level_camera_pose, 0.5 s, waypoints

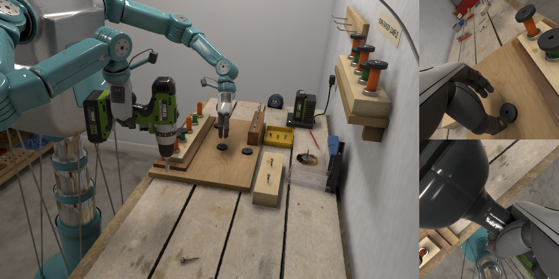R -190 391 922, 9 68 73, -9 74 -67, 0, tips 14 58 109, 21 44 88, 5 37 78. L 63 556 1214, 0 100 0, -3 0 100, 51, tips 15 -14 124, 21 -79 125, 4 -80 125. Base. Camera 648, 1 44 90, 100 -3 0
R452598481509568573491574433000t500500500i500500500m500500500 L516639553500600500497500600051t500500500i500500500m500500500 B500500500

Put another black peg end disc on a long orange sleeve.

R452597480510569572492572431000t506531472i498488487m501498490 L516653553500600500497500600051t499500500
